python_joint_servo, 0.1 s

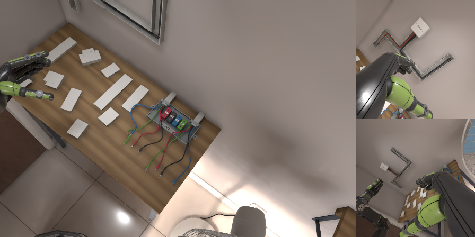R joints -6 68 40 139 -55 41 -109, 306 -169 354, -11 99 -1, 99 11 -1, 96, tips 15 -12 123, 21 106 124, 4 106 125, -13 107 122, -28 104 102. L joints 71 52 -16 127 29 -100 124, 490 324 453, 93 -35 -11, -36 -93 0, 96, tips 15 12 123, 20 -106 124, 4 -93 125, -13 -99 122, -28 -102 103. Torso joints 370. Base. Camera 471 -119 1043, 33 27 -90, 80 -59 11
right.servo_j([-0.105, 1.195, 0.692, 2.427, -0.966, 0.720, -1.897])
right.gripper.move(0.096)
right.move_thumb(0.015, -0.012, 0.123)
right.move_index(0.021, 0.106, 0.124)
right.move_middle(0.004, 0.106, 0.125)
right.move_ring(-0.013, 0.107, 0.122)
right.move_little(-0.028, 0.104, 0.102)
left.servo_j([1.239, 0.903, -0.282, 2.216, 0.500, -1.748, 2.165])
left.gripper.move(0.096)
left.move_thumb(0.015, 0.012, 0.123)
left.move_index(0.020, -0.106, 0.124)
left.move_middle(0.004, -0.093, 0.125)
left.move_ring(-0.013, -0.099, 0.122)
left.move_little(-0.028, -0.102, 0.103)
torso.move(0.370)
base.move(0.000, 0.000, 0.000)

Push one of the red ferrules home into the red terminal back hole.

right.servo_j([-0.103, 1.199, 0.689, 2.428, -0.966, 0.716, -1.896])
left.gripper.move(0.072)
left.move_index(0.016, -0.106, 0.124)
left.move_middle(0.006, -0.044, 0.083)
left.move_ring(-0.010, -0.040, 0.080)
left.move_little(-0.021, -0.043, 0.086)
